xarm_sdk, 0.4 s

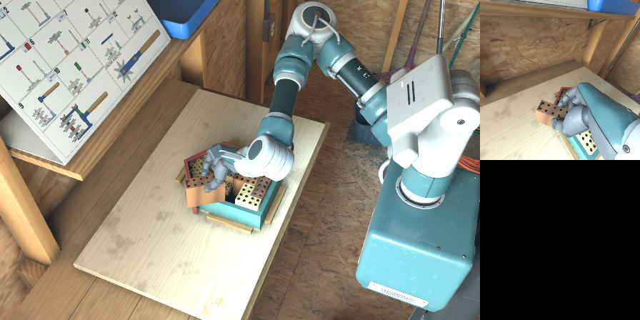R 474 -23 195, 39 30 -87, 61 -79 0, 11, tips 16 30 124, 16 67 125, 7 45 63, -10 43 56, -22 42 51. Base. Camera 129 596 1077, 26 -60 -75, -92 -39 -1
arm.set_servo_cartesian([473.9, -23.3, 194.5, -179.9, -29.4, 37.4])
arm.set_gripper_position(100)
arm.move_thumb(15.9, 29.6, 124.2)
arm.move_index(15.8, 67.1, 125.1)
arm.move_middle(6.8, 44.7, 62.9)
arm.move_ring(-10.1, 43.3, 55.7)
arm.move_little(-21.9, 41.6, 50.8)
base.move(0.0, 0.0, 0.0)

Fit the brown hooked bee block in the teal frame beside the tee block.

arm.set_servo_cartesian([469.7, -49.8, 194.8, -180.3, -29.5, 19.5])
arm.set_gripper_position(0)
arm.move_thumb(19.4, 60.0, 112.0)
arm.move_index(20.1, 37.5, 113.2)
arm.move_middle(6.8, 44.8, 62.9)
arm.move_ring(-10.2, 43.6, 55.5)
arm.move_little(-21.3, 40.8, 51.4)
base.move(0.0, 0.1, 0.0)
